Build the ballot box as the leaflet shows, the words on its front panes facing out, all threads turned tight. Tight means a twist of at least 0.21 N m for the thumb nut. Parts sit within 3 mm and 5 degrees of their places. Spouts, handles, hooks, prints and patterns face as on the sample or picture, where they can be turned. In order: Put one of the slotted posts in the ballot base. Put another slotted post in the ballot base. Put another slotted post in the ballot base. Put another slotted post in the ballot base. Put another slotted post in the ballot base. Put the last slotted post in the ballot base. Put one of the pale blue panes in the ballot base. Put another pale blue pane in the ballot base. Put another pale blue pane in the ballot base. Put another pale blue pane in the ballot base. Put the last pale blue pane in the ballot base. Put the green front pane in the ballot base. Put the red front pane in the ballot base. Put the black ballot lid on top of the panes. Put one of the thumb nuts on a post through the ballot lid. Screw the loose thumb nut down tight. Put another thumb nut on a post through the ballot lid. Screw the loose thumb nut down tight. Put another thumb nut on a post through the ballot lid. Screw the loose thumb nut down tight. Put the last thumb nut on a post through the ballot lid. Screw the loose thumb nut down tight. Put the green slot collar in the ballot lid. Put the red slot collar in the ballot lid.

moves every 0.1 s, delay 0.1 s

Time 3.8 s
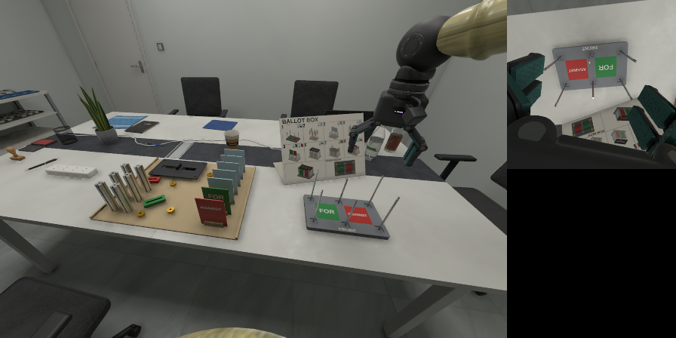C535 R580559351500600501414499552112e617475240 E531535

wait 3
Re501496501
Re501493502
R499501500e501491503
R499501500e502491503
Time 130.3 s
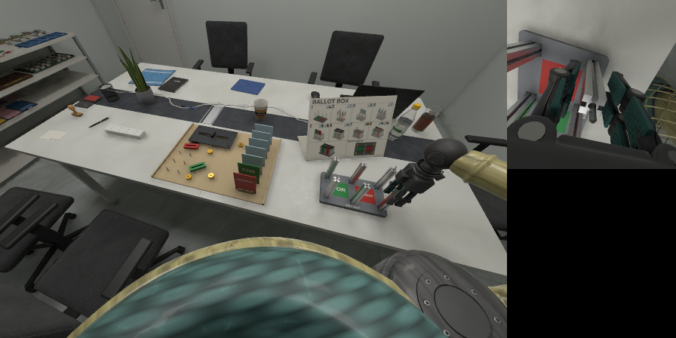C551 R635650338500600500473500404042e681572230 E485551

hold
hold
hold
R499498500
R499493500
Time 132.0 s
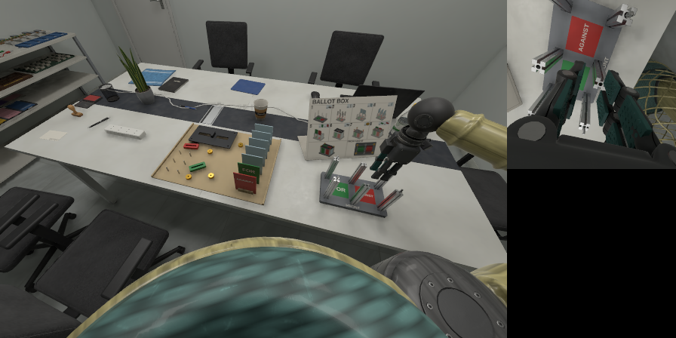C551 R608627353500600500473500404029e682574258 E485551

R450501522
R449501521
R450501520
R449500518
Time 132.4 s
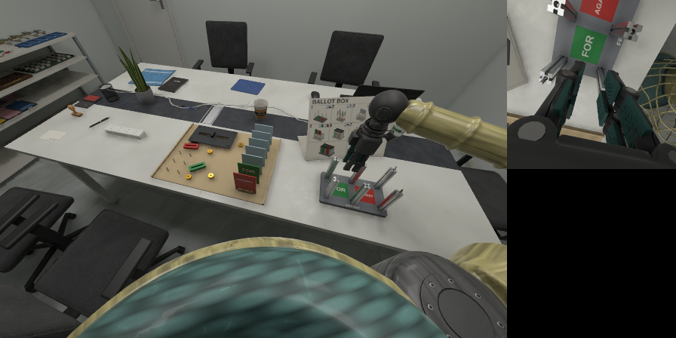C551 R586628363500600500473500404029e678574285 E485551

R448500516
R447501515
R447501515
R447501514
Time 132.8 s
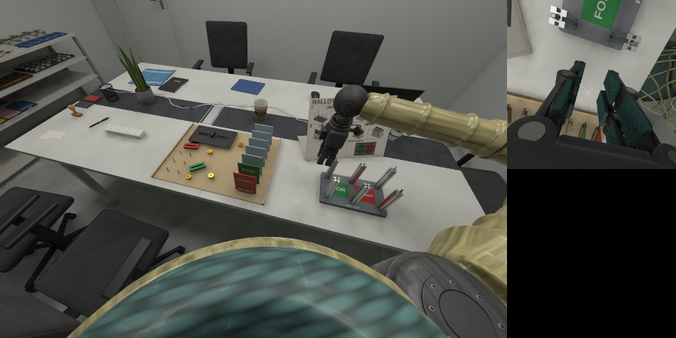C551 R563628370500600500473500404029e667574311 E485551

R447501514
R448500514e466506551
R447501514e462508550
R447502514e460505547
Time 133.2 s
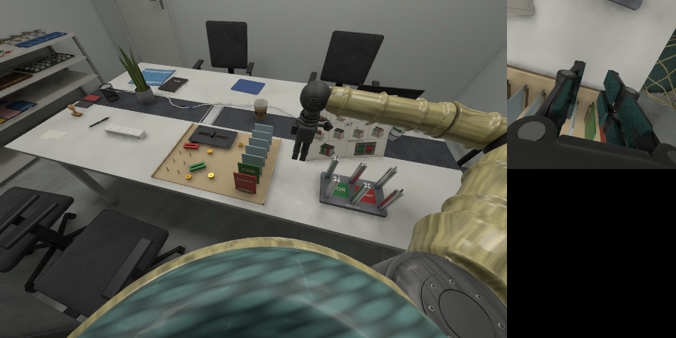C551 R540628376500600500473500404029e652574334 E485551

R447500514e458501543
R448500514e458502540
R447501514e456502538
R449501514e454500535
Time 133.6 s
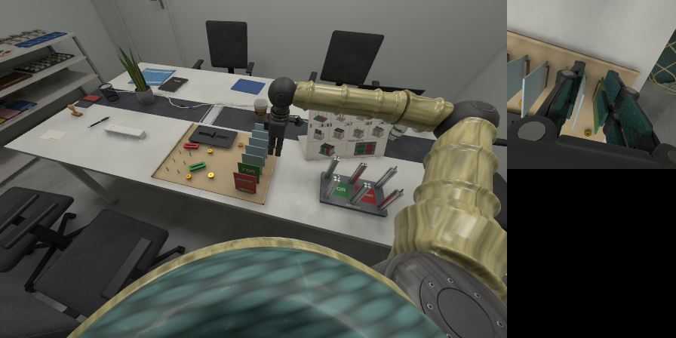C551 R517628383500600500473500404029e633575352 E485551

R453502513
R463506510e467504521
R474511507e476509514
R486515504
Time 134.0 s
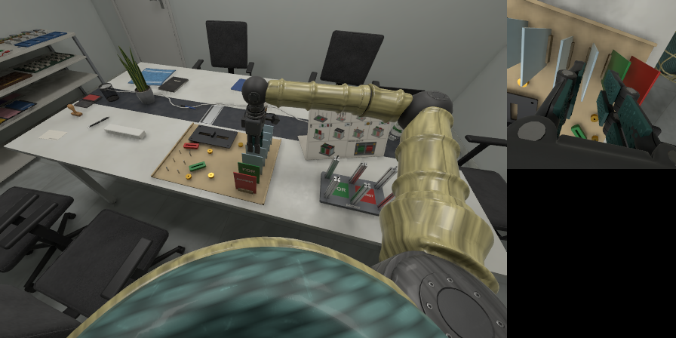C551 R500632388500600500473500404029e618578363 E485551

R495514501500501500500
R499508500
hold
hold
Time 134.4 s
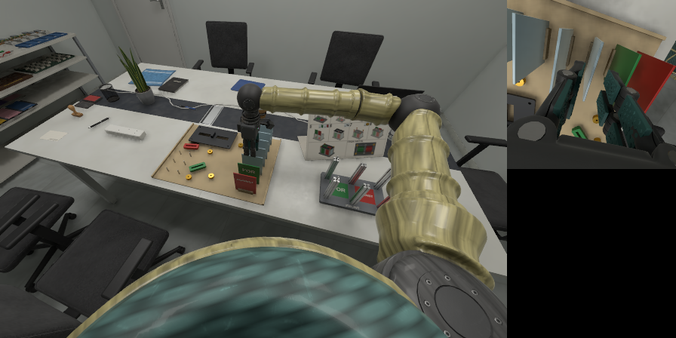C551 R499636388500600500472500404029e616579364 E485551

hold
R500503500e500506500
R500508500
R501515501
R502520502501501500500
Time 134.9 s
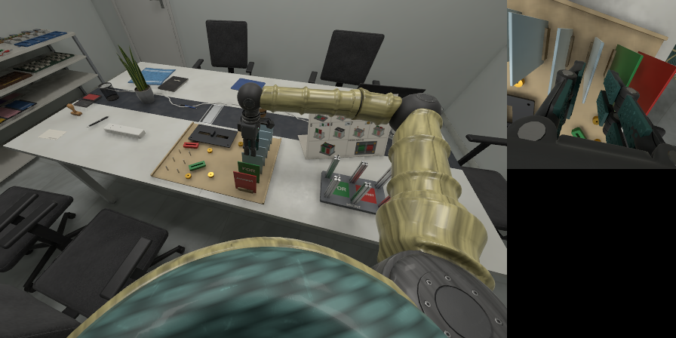C551 R499636388500600500472500404029e616579363 E485551

R501524501e500512499
R500522501
R500517500
R500510499500500500500
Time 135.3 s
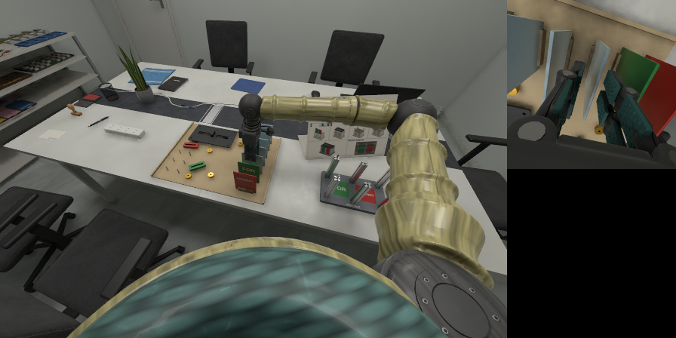C551 R499647389500600501471500404029e616584363 E485551

R499504499
hold
hold
R500499500500500500472
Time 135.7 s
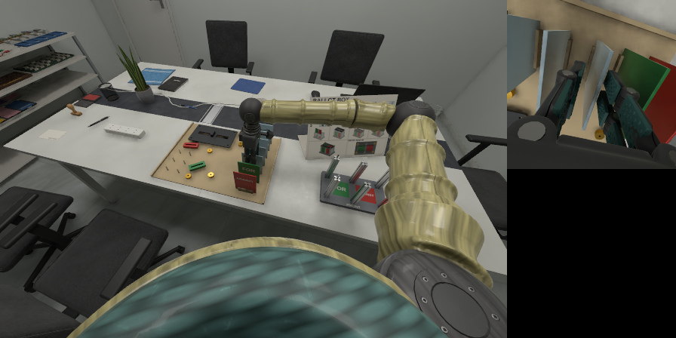C551 R499649389500600500471500404029e616584363 E485551

hold
hold
hold
R500500499
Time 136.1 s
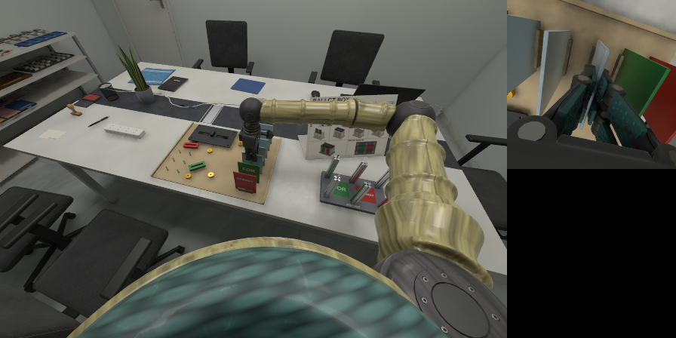C551 R499648389500600500471500404003e616584363 E485551

hold
hold
hold
R499497500
R499494500
